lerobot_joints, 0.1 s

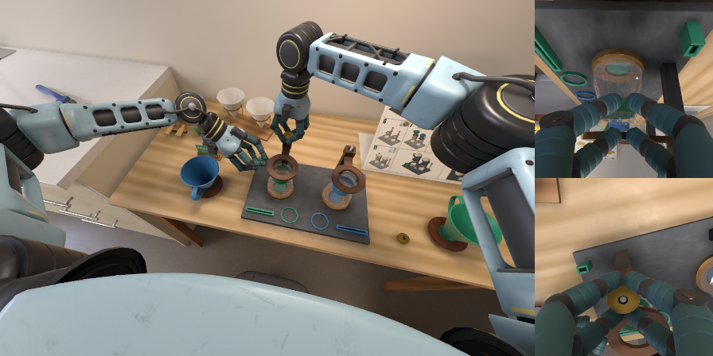R joints 99 3 -96 65 100 -89 166, 514 34 957, 0 0 -100, -24 -97 0, 0, tips 19 -9 131, 19 8 130, -19 8 131, -19 -8 130. L joints 90 62 -104 110 -54 47 28, 440 106 907, -1 -72 -70, 100 -1 0, 3, tips 19 10 131, 19 -10 131, -19 -10 131, -19 10 131. Torso joints 652. Base. Head 12 57. Camera 122 16 1338, 53 11 -84, 20 -98 0
{"right_j1.pos": 98.9, "right_j2.pos": 2.9, "right_j3.pos": -96.0, "right_j4.pos": 65.2, "right_j5.pos": 100.2, "right_j6.pos": -88.7, "right_j7.pos": 165.9, "right_grip.pos": 0, "right_thumb_x.pos": 18.9, "right_thumb_y.pos": -8.5, "right_thumb_z.pos": 130.6, "right_index_x.pos": 18.6, "right_index_y.pos": 7.6, "right_index_z.pos": 129.9, "right_middle_x.pos": -18.6, "right_middle_y.pos": 8.1, "right_middle_z.pos": 130.5, "right_ring_x.pos": -18.6, "right_ring_y.pos": -7.8, "right_ring_z.pos": 130.4, "left_j1.pos": 89.8, "left_j2.pos": 62.4, "left_j3.pos": -103.7, "left_j4.pos": 110.4, "left_j5.pos": -54.5, "left_j6.pos": 47.2, "left_j7.pos": 27.9, "left_grip.pos": 3, "left_thumb_x.pos": 18.8, "left_thumb_y.pos": 9.8, "left_thumb_z.pos": 131.1, "left_index_x.pos": 18.6, "left_index_y.pos": -9.7, "left_index_z.pos": 130.8, "left_middle_x.pos": -18.6, "left_middle_y.pos": -9.6, "left_middle_z.pos": 131.0, "left_ring_x.pos": -18.6, "left_ring_y.pos": 10.0, "left_ring_z.pos": 131.1, "t1.pos": 652.1, "forward.pos": 0.0, "left.pos": 0.0, "turn_left.pos": 0.0, "pan.pos": 11.6, "tilt.pos": 57.4}

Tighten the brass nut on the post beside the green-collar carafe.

{"right_j1.pos": 98.6, "right_j2.pos": 2.8, "right_j3.pos": -95.6, "right_j4.pos": 65.0, "right_j5.pos": 99.8, "right_j6.pos": -88.9, "right_j7.pos": 158.6, "right_grip.pos": 14, "right_thumb_x.pos": 18.4, "right_thumb_y.pos": -16.8, "right_thumb_z.pos": 131.1, "right_index_x.pos": 18.6, "right_index_y.pos": 16.8, "right_index_z.pos": 131.4, "right_middle_x.pos": -18.6, "right_middle_y.pos": 16.7, "right_middle_z.pos": 130.6, "right_ring_x.pos": -18.6, "right_ring_y.pos": -17.0, "right_ring_z.pos": 130.9, "left_j1.pos": 89.8, "left_j2.pos": 62.4, "left_j3.pos": -103.7, "left_j4.pos": 110.5, "left_j5.pos": -54.5, "left_j6.pos": 47.2, "left_j7.pos": 27.9, "left_grip.pos": 3, "left_thumb_x.pos": 18.8, "left_thumb_y.pos": 9.8, "left_thumb_z.pos": 131.1, "left_index_x.pos": 18.6, "left_index_y.pos": -10.0, "left_index_z.pos": 130.9, "left_middle_x.pos": -18.6, "left_middle_y.pos": -9.9, "left_middle_z.pos": 131.1, "left_ring_x.pos": -18.6, "left_ring_y.pos": 9.5, "left_ring_z.pos": 131.2, "t1.pos": 652.0, "forward.pos": 0.1, "left.pos": -0.1, "turn_left.pos": 0.0, "pan.pos": 11.6, "tilt.pos": 57.4}
